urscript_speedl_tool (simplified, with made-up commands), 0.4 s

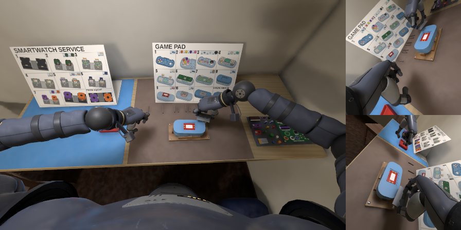R 144 580 350, 0 100 0, -97 0 25, 9, tips 18 30 107, 18 62 108, 7 45 63, -10 41 56, -22 42 51. L -143 564 290, 0 100 0, -61 0 -79, 20, tips 17 -23 107, 17 -72 108, 6 -43 74, -10 -40 66, -21 -40 59. Base. Head 4 58. Camera 652, 0 85 53, 100 0 0

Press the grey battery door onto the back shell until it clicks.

right: speedl(in_tool([0.115, 0.125, 0.022, 0.01, 0.00, -0.46]), a=5)
right: rq_move(255)
right: set_thumb([0.000, 0.000, 0.000])
right: set_index([0.000, 0.000, 0.000])
right: set_middle([0.000, 0.000, 0.000])
right: set_ring([0.001, 0.004, -0.002])
right: set_little([0.000, 0.000, 0.000])
left: speedl(in_tool([0.000, 0.000, 0.000, 0.00, 0.00, 0.00]), a=5)
left: rq_move(202)
left: set_thumb([0.000, 0.000, 0.000])
left: set_index([0.000, 0.000, 0.000])
left: set_middle([0.000, 0.000, 0.000])
left: set_ring([0.000, 0.000, 0.000])
left: set_little([0.000, 0.000, 0.000])
set_base([0.000, 0.000, 0.000])
set_head([0.00, 0.00])
